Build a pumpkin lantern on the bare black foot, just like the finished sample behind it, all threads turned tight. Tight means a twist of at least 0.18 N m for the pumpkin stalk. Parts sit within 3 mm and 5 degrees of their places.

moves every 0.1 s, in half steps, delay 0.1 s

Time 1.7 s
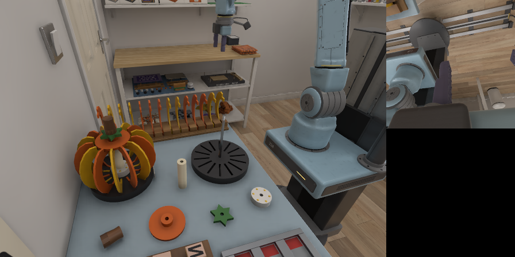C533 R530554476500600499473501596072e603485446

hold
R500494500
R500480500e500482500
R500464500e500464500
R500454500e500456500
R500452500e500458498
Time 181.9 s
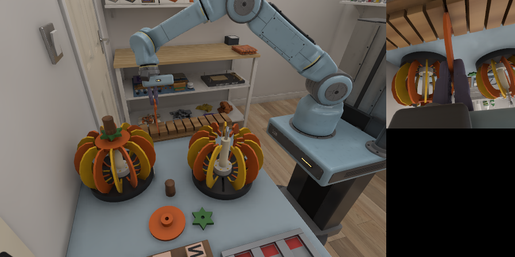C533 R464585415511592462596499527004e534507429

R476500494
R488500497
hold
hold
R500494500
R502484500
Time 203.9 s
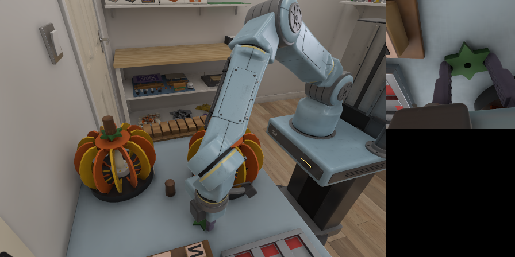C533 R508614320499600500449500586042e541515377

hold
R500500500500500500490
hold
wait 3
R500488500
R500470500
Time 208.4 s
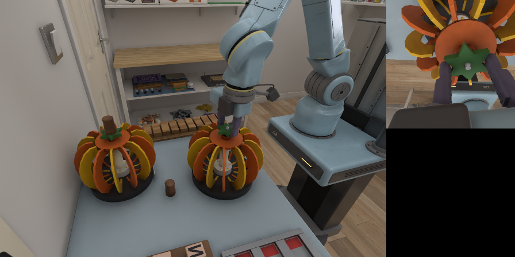C533 R524574356500600500448500586041e568479408

hold
R500500500
R500502502
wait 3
R500502500
R500506500
R500510500
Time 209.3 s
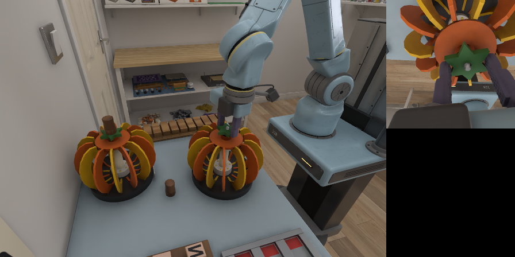C533 R524575356500600500448500586041e568479408

R500512498
R500508498
R500500500
hold
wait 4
R500500500500500500510
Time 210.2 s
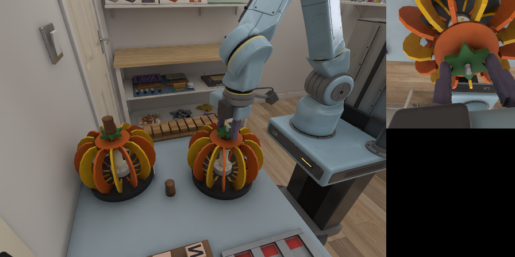C533 R524576356500600500448500586042e568479408

R500500500500500500508
hold
hold
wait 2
R502496496
R504488494
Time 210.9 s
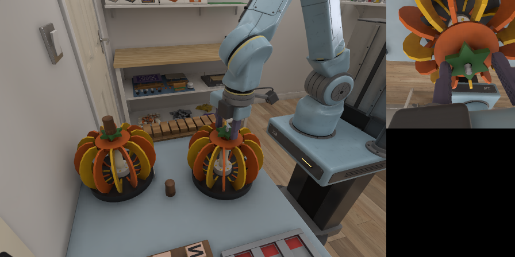C533 R524576356500600500448500586050e568479408

R504474496
R498462498
R488460495500506500500
R475468490500516500488
R451494481500528500500
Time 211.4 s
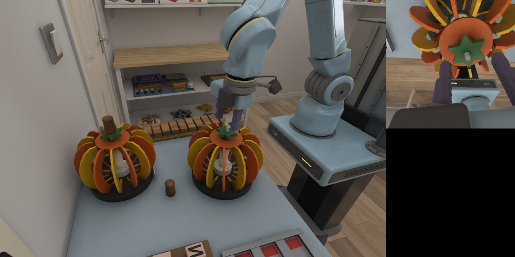C533 R521567354499600500453500588050e570478408

R430520473500538500500
R412536468500546498500
R406540466500552500500
R402544465500554500500
R406550464498552500500
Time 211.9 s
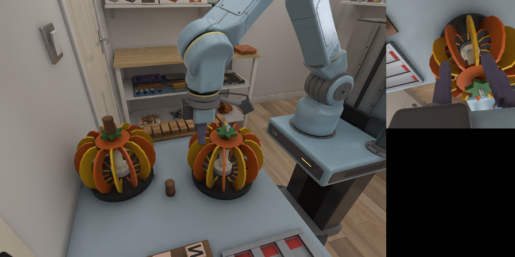C533 R498576346500600501495499600038e553492397

R418566469498546502500
R433580476500536502500
R457586485500522500500
R480582493500512500500e467548488
R494556498
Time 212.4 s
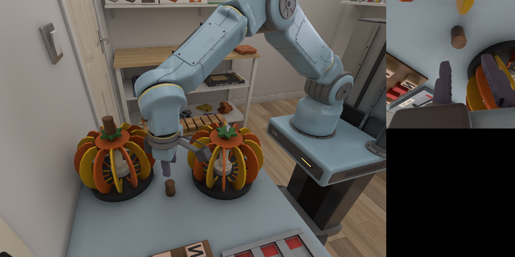C533 R483597340501600501524499597038e539510387

R498532500
R500514500
hold
hold
R500510500
R500522500
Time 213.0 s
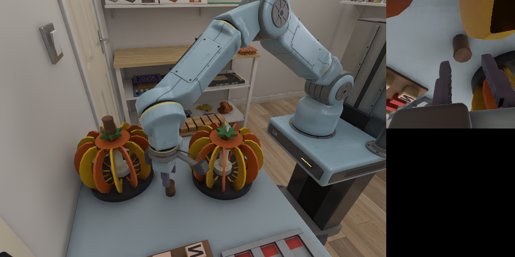C533 R483601340500600500524500597038e538512387

R502534500
R502538500
R502532504
R500520506
R500508506
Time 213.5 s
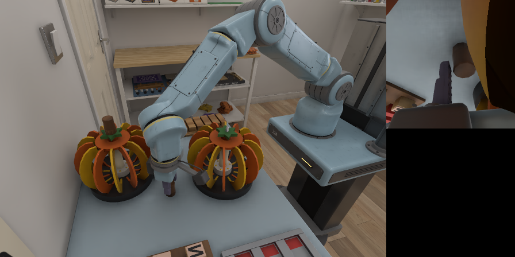C533 R483609341500600500524500597038e536516386

hold
hold
R502498500500500500479
hold
hold
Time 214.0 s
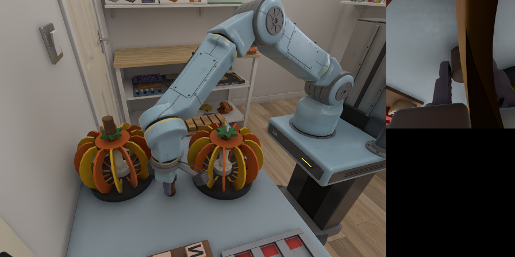C533 R483610341500600500524500597036e536516386

hold
hold
hold
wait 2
R500488500
R500472500
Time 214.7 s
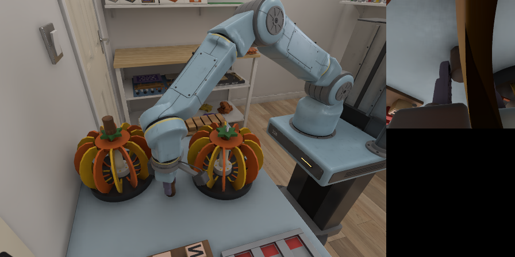C533 R483610341500600500524500597026e536516386

R500440500
R502414500500498500500
R510394505500490500500
R517386509500478500500
R535398518500456500500
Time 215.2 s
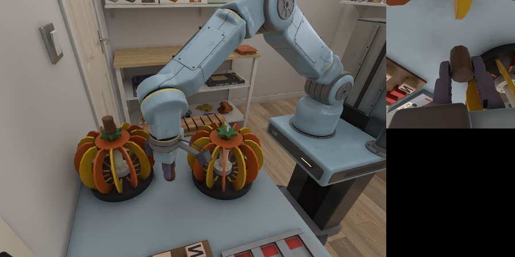C533 R485589342500600500519500598026e544503390

R550418525500436500500
R560442530500426500500e539444553
R562466530502422498500e535454552
R562478530502420498500
R564478530500420500500
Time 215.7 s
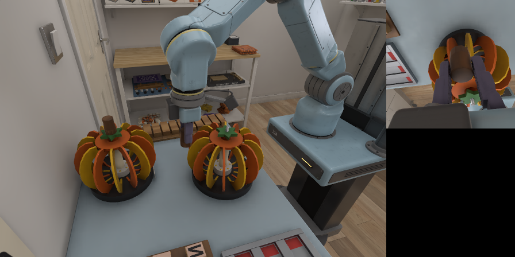C533 R499571349500600500456500590026e554489403

R564478532500420500500
R562478532502422500500
R554480528502430500500
R547484523500440500500
R531490514500458498500
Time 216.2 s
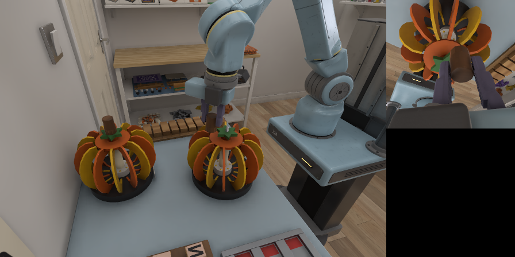C533 R516566357499600500408499540026e566479413

R519494509500474498500
R508496505500488500500
hold
R500500500
hold
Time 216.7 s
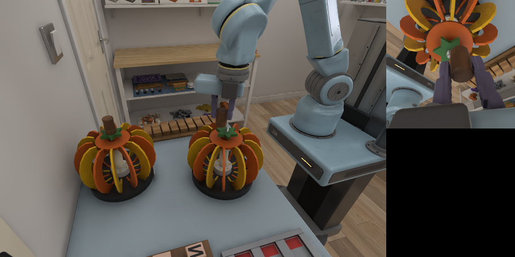C533 R519564359500600500403500524026e568478414

R502502500
R510502503
R518504505
R522508505
R518508505
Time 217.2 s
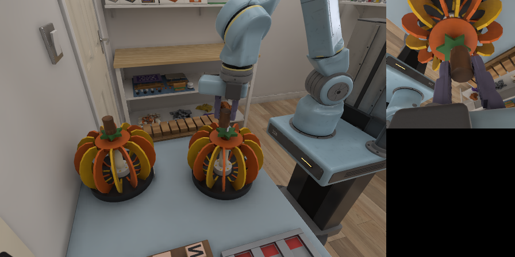C533 R523565359500600500403500524026e570477415

R512506503
hold
R500500500
hold
R500500500
R500504500
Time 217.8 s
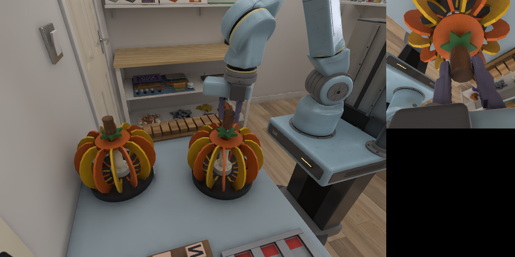C533 R524566360500600500403500524026e571476415

R500508500
R500510500
R500510500
R500510500
R500510500
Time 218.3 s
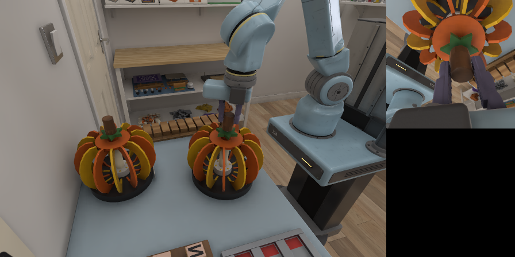C533 R524568360500600500403500524026e570477415

R500506500
R500500500
hold
hold
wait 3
R498500498500526500500
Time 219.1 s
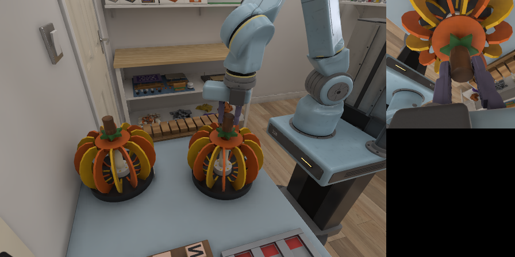C533 R524569360500600500403500524026e570477415

R498502494500558500500
R495502492500584498500
R493502491498600498500
R490502493498606500500
R488502495500608500500
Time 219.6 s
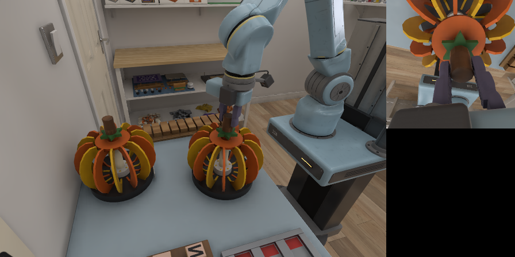C533 R523569358500600500448500585026e572477409

R488502497500608500500
R486502501498610500500
R488502503498608500500
R488502505498608500500
R489502509498608500500e503500490
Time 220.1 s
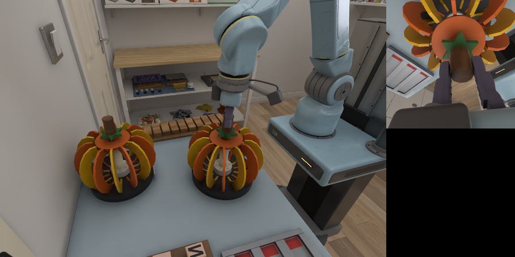C533 R519569358500600500545500589026e574477403

R489500511498608500500
R491500513498608500500
R495502514500608500500
R497502516500608500500
R499500516500606500500
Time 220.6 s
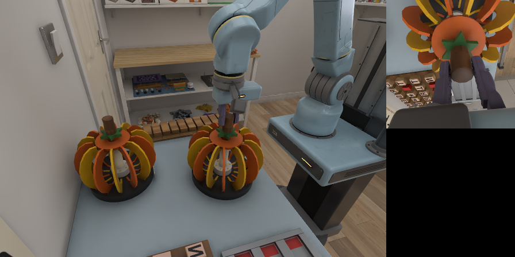C533 R518569360500600500600500509026e576476400

R501500514500590500500
R503500510500568500500
R501500508500538500500
hold
R502500504500502500500
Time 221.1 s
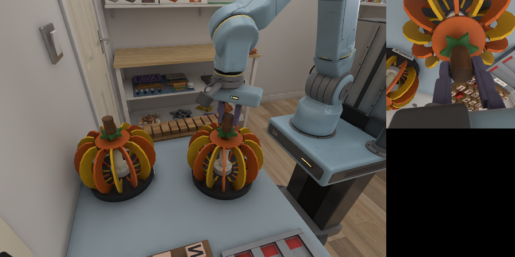C533 R518569362500600500590500457026e578476398

hold
hold
R496500500502470500511
R492500495502440500500
R491502491500416500500
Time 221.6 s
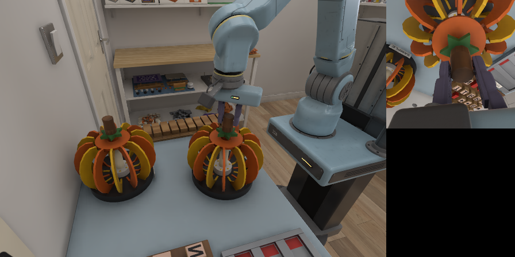C533 R517569362500600500595500470030e578476398

R495502486500400500500
R501500484502392500500e481506515
R505500484502390500500
R509500487500392500500
R513500487500392500500
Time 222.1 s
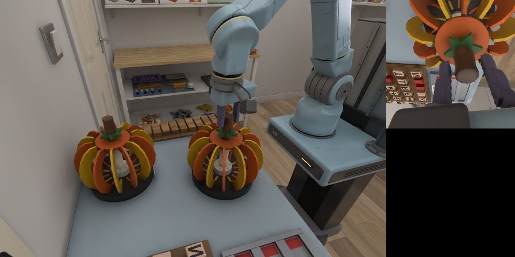C533 R517569358500600500573500568037e573477402

R515500491502392500500
R516500495502392500500
R516500499500392500500
R516500501500394500500
R516500503502394500500e492500526
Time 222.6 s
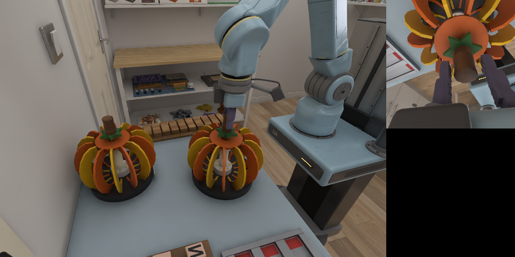C533 R521569356500600500480500598037e572477406

R516500507502390500500
R513500513500392500500
R511500513500392500500
R509500515500392500500
R505502516500392500500
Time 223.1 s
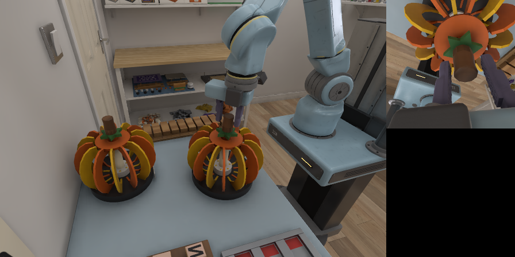C533 R525569359500600500406500533037e570477414

R501500516500396500500
R499500516500396500494
R493500514500396500500e478510533
R489500513502396500500e472514534
R487500509500408500500
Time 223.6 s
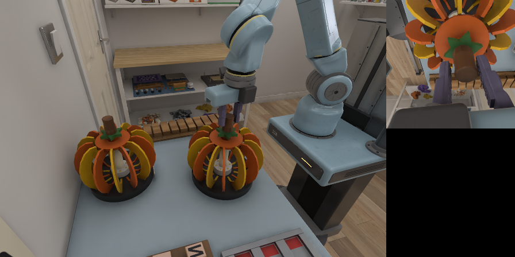C533 R524569363500600500415500448031e567478420

R490500503500426500493
R494500500500458500500
R500502500
hold
hold
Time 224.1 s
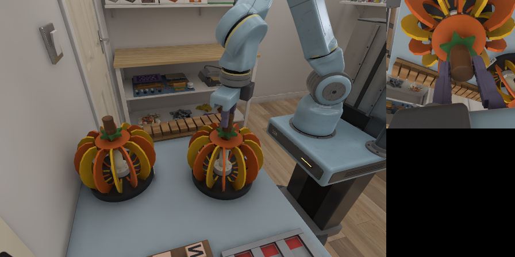C533 R522569364500600500447500415027e563481424

R504502500500500500496
hold
hold
R504502500500506498500
R504502500500528498500
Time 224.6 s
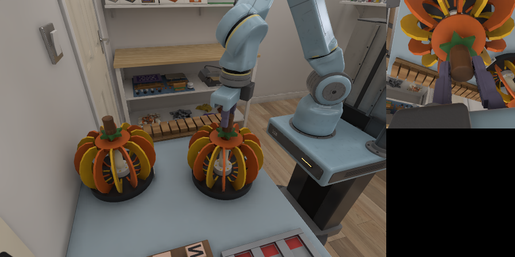C533 R522569364500600500447499415026e563481425

R506502498500554498500
R506502494500582500500
R509502493500602500500
R507502488500608500500
R503502488500610498500
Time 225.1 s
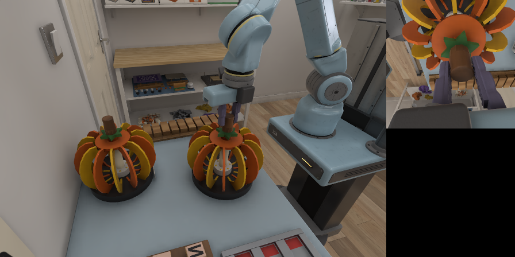C533 R524569362500600500402500478026e568478418

R501502486500608498500
R499502486500608500500
R495502488500608500500
R493500487498608500500e503500480
R491500489498608500500
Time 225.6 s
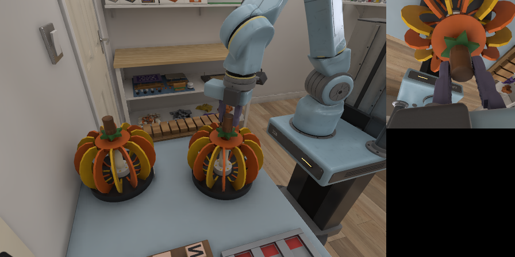C533 R524569359500600500424500564026e571477412

R489500491498608500500
R486500493500608500500
R486500495500610500500
R484500497498608500500
R484500501498608500500
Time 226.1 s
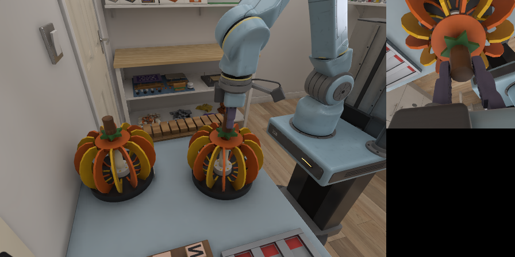C533 R520569357500600500525500597026e573477405

R486500503498608500500
R486500505500608502500
R487500507500608502500
R489500509498608502500
R493500510498608500500e509498493
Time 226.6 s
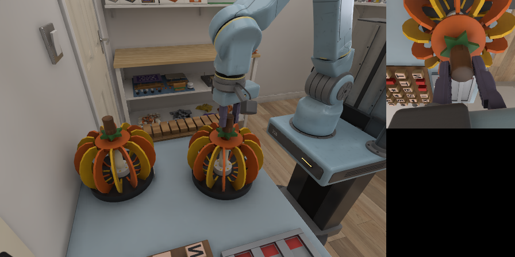C533 R518569359500600500596500528026e575477400

R495500512498606500500e508498495
R497500510500590500500e511498493
R497500508500568502500
R498500504500538502500
R498500500500514502500
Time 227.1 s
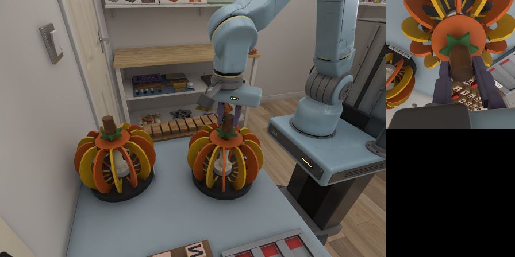C533 R517569362500600500591500458026e577476398

hold
hold
hold
R496500500500472500511
R494500498500440500500
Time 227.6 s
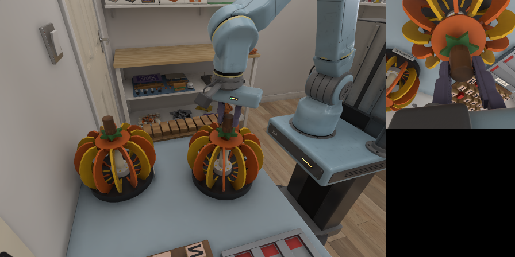C533 R517569361500600500593500464029e577476398

R494500494500416500500
R497500488500402500500
R501502484500392500500
R505502484500390500500
R509500487502392502500
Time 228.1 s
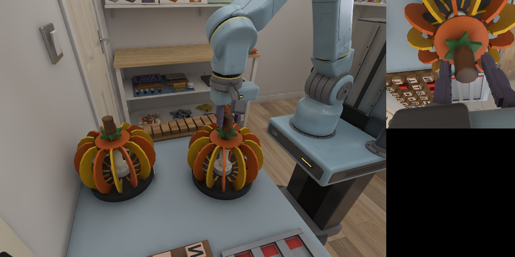C533 R517569358500600500585500552037e573477401

R511500489502394502500e489500517
R515500491500392500500
R514500495500392498500
R516500497502392500500
R518500499502392500500
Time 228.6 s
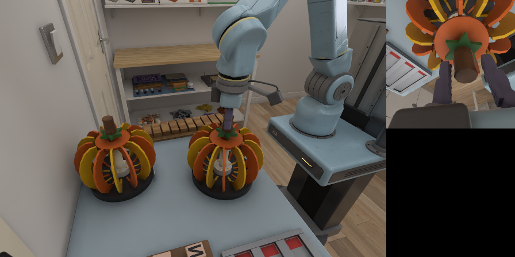C533 R520569356500600500511500599037e572477405

R516500503500392500500
R514500507500392500500
R513500511500392500500
R511500513500392500500e494500532
R509500515500392500500e490502533
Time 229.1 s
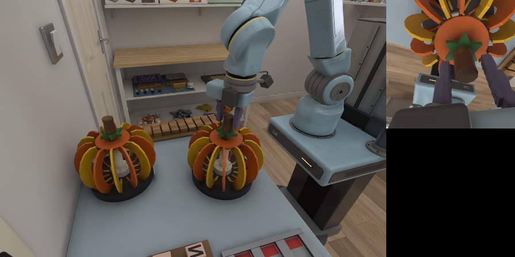C533 R524569358500600500421500561037e571477410

R505500516502392500500e490504531
R501500516502394502500
R497502516500394500494
R493500516500396500500
R489500513500396500500
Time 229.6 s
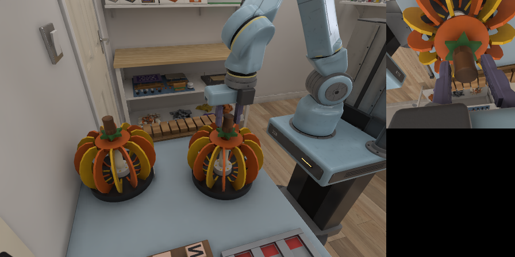C533 R524569363500600500410500456031e567478420

R489500507500408500500
R490500503500426500492
R494500500500458500500
hold
hold
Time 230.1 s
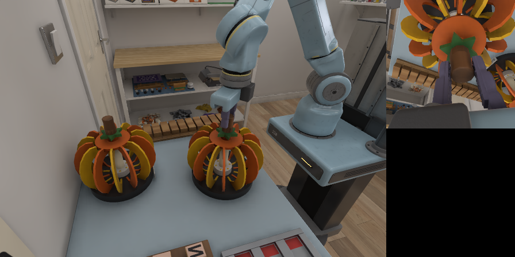C533 R522569363500600500446500416026e563481424

R500500500500500500496
hold
hold
hold
hold
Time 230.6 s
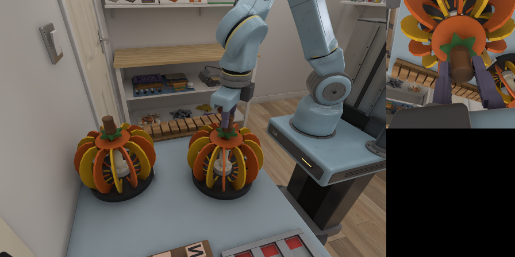C533 R522569363500600500446500416026e563481424

R502502498500528500500
R504502496500558500500
R506502494500582500500e513492481
R507502492500598500500
R505502488500608500500
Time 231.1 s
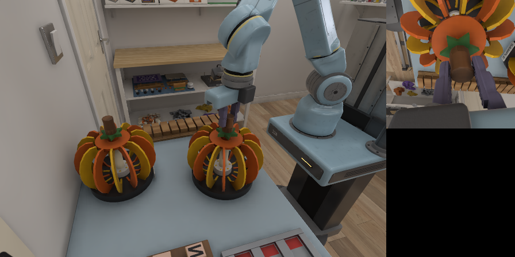C533 R524569363500600500414500449026e565479421

R503502488500610500500
R501502488498610500500
R499502488498608500500
R495502488500608498500
R493502487500608498500
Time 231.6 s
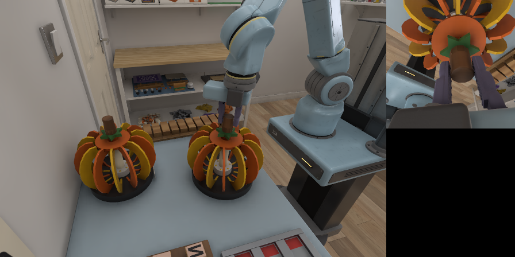C533 R524569359500600500417500556026e571477412

R491502489498608500500
R489502491498608500500
R488502495498608500500e501502484
R486502497498608500500
R486500499498608500500
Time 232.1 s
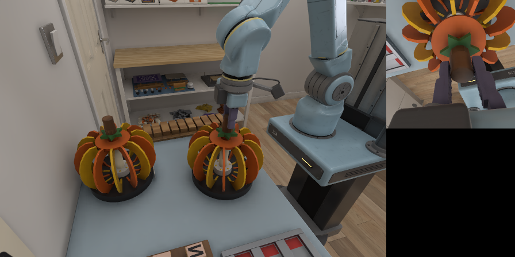C533 R521569357500600500505500600026e572477406

R488500501500608500500
R488500505498608500500
R489500507498608500500
R491502509498610500500
R493502512500610500500
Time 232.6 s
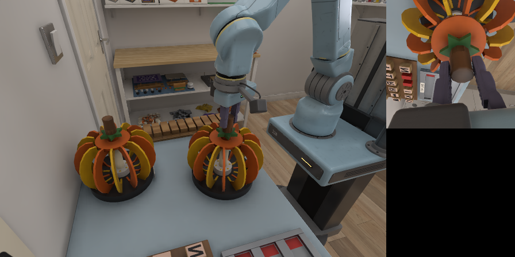C533 R518569359500600500588500547026e575477401

R495502512500608500500
R497502512500604500500
R499500510498590500500
R501500508498570500500
R502500504500538500500
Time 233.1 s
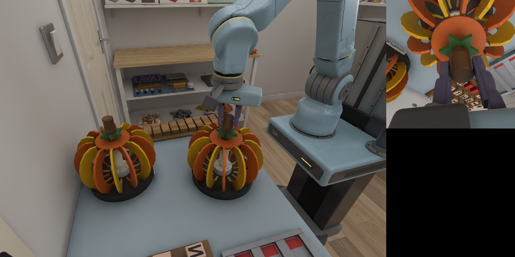C533 R517569361500600500594500467026e577476398

R500500502
hold
R500500500500500500500
R500500500500496500511
R496500500500472500500e491500509
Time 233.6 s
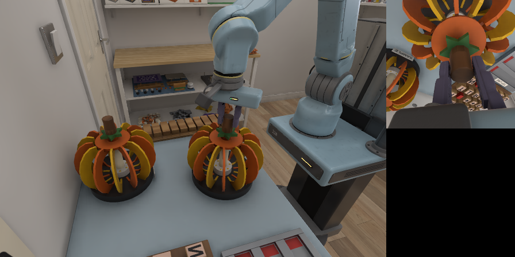C533 R518569362500600500591500458027e578476398

R494500498500444500500
R493502491500420500500
R497500486502402500500
R501500484502394500500
R505500484500392500500
